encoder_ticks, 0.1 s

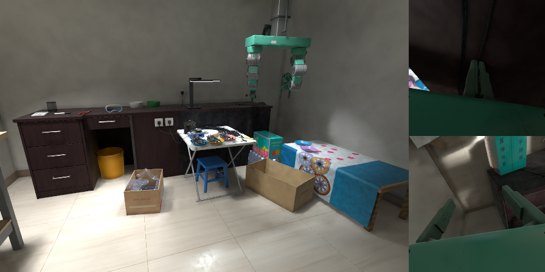R joints 21 -49 69 89 126 140 105, 314 -359 892, 0 0 -100, 0 100 0, 104. L joints -28 32 9 49 34 -110 -48, 527 -37 777, 0 2 -100, 93 -36 -1, 2. Torso joints 312. Base. Camera -1863 1164 1116, 93 -22 -28, -23 -97 0
2292,1489,2834,3058,3486,3636,3241,104,1731,2409,2153,2602,2437,801,1506,2,312,0,0,2048

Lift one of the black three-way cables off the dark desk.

2292,1489,2834,3058,3486,3636,3241,104,1724,2417,2163,2595,2431,755,1535,0,312,0,0,2048
